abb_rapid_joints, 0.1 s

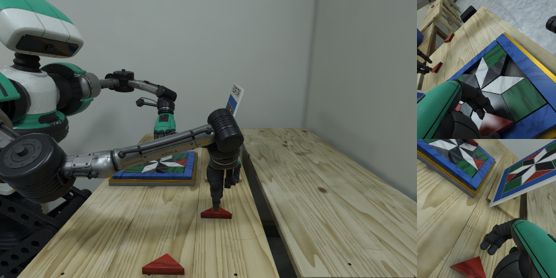R joints 81 33 -47 57 92 -92 -70, 633 -211 844, 0 0 -100, 4 100 0, 42, tips 15 18 124, 23 75 125, 6 75 125, -10 40 66, -21 39 60. L joints 113 69 -103 119 116 -56 -50, 438 150 844, 3 0 -100, -2 100 0, 27, tips 16 -27 124, 24 -68 125, 7 -68 125, -10 -43 56, -22 -42 51. Torso joints 155. Base. Camera 616 -786 1155, -1 96 -27, 100 1 0
T_ROB_R: MoveAbsJ [81.1,33.1,-46.6,57.2,92.2,-91.7,-70.0], vmax, fine, tool0;
T_ROB_R: g_MoveTo 42.0;
T_ROB_R: Set_thumb [15.1,18.1,124.1];
T_ROB_R: Set_index [23.4,75.0,125.2];
T_ROB_R: Set_middle [6.3,75.2,125.1];
T_ROB_R: Set_ring [-9.7,40.3,66.3];
T_ROB_R: Set_little [-21.3,39.1,60.1];
T_ROB_L: MoveAbsJ [112.5,68.8,-103.4,118.5,116.4,-55.9,-49.7], vmax, fine, tool0;
T_ROB_L: g_MoveTo 26.6;
T_ROB_L: Set_thumb [15.5,-26.8,123.9];
T_ROB_L: Set_index [23.7,-68.4,125.2];
T_ROB_L: Set_middle [6.6,-68.4,125.1];
T_ROB_L: Set_ring [-10.2,-42.9,56.3];
T_ROB_L: Set_little [-21.8,-41.8,51.1];
Set_torso [155.4];
Set_base [0.0,0.0,0.0];

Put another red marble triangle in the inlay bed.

T_ROB_R: MoveAbsJ [81.0,33.1,-46.6,57.3,92.1,-91.5,-69.9], vmax, fine, tool0;
T_ROB_R: g_MoveTo 41.9;
T_ROB_R: Set_thumb [15.3,18.0,123.9];
T_ROB_R: Set_index [23.4,75.2,125.0];
T_ROB_R: Set_middle [6.2,75.5,125.0];
T_ROB_R: Set_ring [-9.8,40.7,65.9];
T_ROB_R: Set_little [-21.5,39.1,59.7];
T_ROB_L: MoveAbsJ [112.5,68.8,-103.4,118.5,116.5,-55.9,-49.7], vmax, fine, tool0;
T_ROB_L: g_MoveTo 28.0;
T_ROB_L: Set_thumb [15.5,-25.7,124.0];
T_ROB_L: Set_index [23.7,-69.4,125.2];
T_ROB_L: Set_middle [6.6,-69.4,125.2];
T_ROB_L: Set_ring [-10.4,-43.2,56.1];
T_ROB_L: Set_little [-21.2,-40.9,51.8];
Set_base [0.0,-0.1,0.0];
